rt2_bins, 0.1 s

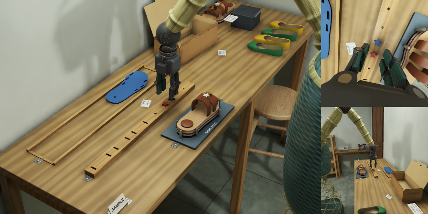R 687 -203 79, 0 0 -100, -99 12 0, 42. Base. Camera 41 1175 1080, 36 -73 -58, -90 -44 0

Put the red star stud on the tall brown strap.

0 128 128 126 128 128 128 160 128 128 128
